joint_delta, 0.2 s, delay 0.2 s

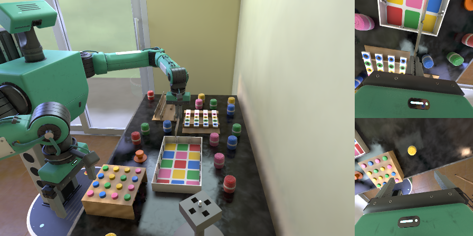R joints 113 72 -101 109 101 -98 38, 509 -415 241, 0 0 -100, 0 -100 0, 110. L joints 87 42 -86 100 88 -92 -23, 597 203 124, -1 0 -100, -99 -17 1, 2. Torso joints 478. Base. Camera 873 -715 684, -25 82 -51, 96 28 -4

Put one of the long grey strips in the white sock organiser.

R499501499501499502500500 L505362493386496506524498 T502 B500500500
